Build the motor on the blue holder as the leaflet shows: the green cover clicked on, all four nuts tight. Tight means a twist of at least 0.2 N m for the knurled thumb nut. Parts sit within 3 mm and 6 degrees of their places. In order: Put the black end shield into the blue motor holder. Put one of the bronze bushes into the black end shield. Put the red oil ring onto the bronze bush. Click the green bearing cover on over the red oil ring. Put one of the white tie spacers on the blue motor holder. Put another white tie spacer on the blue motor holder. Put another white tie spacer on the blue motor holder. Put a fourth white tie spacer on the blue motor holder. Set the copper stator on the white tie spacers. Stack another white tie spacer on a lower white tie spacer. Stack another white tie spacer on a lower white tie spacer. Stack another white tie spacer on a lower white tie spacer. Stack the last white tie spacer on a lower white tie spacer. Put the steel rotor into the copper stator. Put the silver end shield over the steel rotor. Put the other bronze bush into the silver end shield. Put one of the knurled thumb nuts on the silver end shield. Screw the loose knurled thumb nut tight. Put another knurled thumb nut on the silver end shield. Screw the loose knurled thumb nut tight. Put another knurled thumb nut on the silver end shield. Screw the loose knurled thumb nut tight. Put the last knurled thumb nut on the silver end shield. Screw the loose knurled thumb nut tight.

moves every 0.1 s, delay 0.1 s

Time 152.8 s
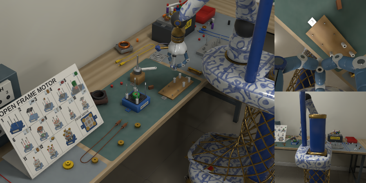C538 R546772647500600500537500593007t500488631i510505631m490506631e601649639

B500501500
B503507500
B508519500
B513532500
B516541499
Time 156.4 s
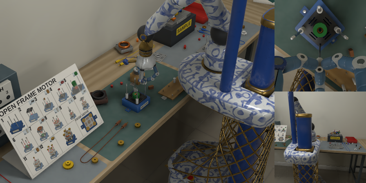C538 R510778629501600501539499592007t500488631i510505632m490505631e563654616

hold
hold
R500517499
R500533499
R500537500
R500533500
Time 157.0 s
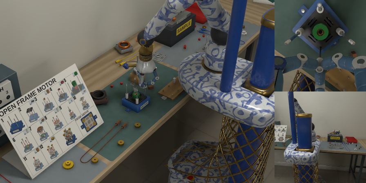C538 R510788628501600501539499592007t500488631i510505632m490505632e555660614

R500524500
R500516500
R500508500
hold
R500500500
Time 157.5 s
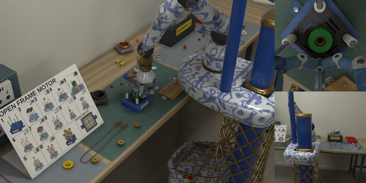C538 R510798628501600501539499592007t500488631i510505632m490505632e549664614

hold
Rt500505497i494496496m506495496
Rt500502499i498498499m502498499
R500499500t500499500i501500500m499500500
R500498500t500499500i501501500m499501500
Rt500498500i502501500m498501500
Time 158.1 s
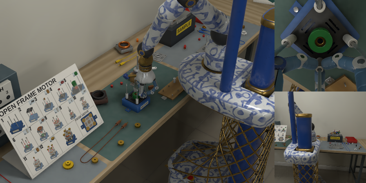C538 R510798628501600500539499592009t500487632i511505632m489506632e549664614

R500499500t500498499
R500496500t500495500i505503500m495503500
R500483500
R501468500t500497501i504503500
R501457501
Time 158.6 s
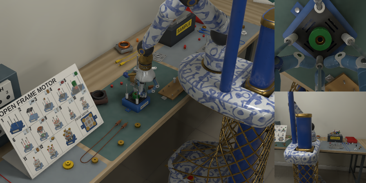C538 R510792628500600500539500592020t500481632i516508632m484509632e555660615

R501453501500499499500
R500463503500493499500
R500479507501487499500
R499489511501483499500
R499495514500482500500
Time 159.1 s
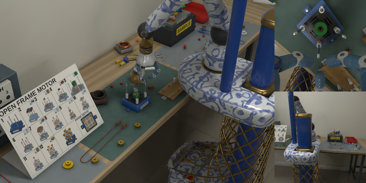C538 R510774630501600500526499597022t500481632i517510632m483509632e565651621

R499499515500483500500
R499501516500482500500
R499501516500482500500
R500502516500483500500
R500502515500483500500e495500506
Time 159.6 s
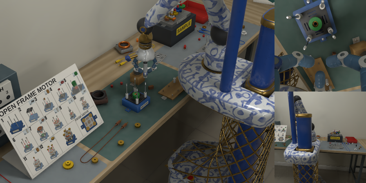C538 R510774639501600500492500600022t500481632i517510632m483509632e563650627

R499502516500482500500e495501507
R499503516500482500500e495500509
R499503516500483500500e495500510
R500502515500483500500e495500510
R500502516500482500500e495500510
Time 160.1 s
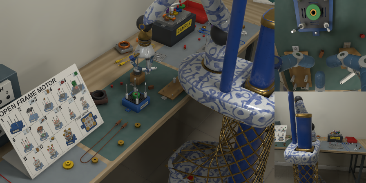C538 R509775647501600500460500591022t500481632i517510632m483509632e560651632

R499502516500483501500
R499502516500483501500
R500501515500482500500
R500501515500484500500
R499500509500490500500
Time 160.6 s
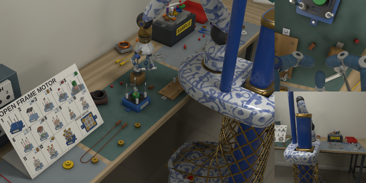C538 R509776656501600500431500573022t500481632i517510632m483509632e558651638

hold
hold
hold
Rt500499501i500500501m500501501
Rt500492506i506504506m493504506
Rt500476514i523513515m477513515
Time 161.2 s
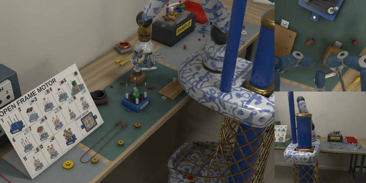C538 R509776657501600500427500569023t500481633i517510632m483510632e557651638

Rt500455515i539522515m461522515
Rt500453508i545526507m455526507
Rt500466500i530518500m470518500
Rt500480497i518511497m482510497
Rm493504498
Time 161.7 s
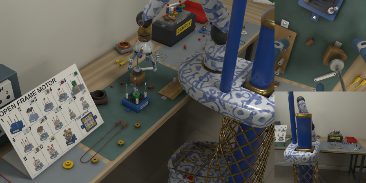C538 R509776657501600500427500569135t500425648i566538648m434538648e557651638

hold
hold
R497500511500492500500t500506500i497498500m502499500
R494500522500485500500t500514500i492495500m507496500
R492500527500482500500i490494500m510494500
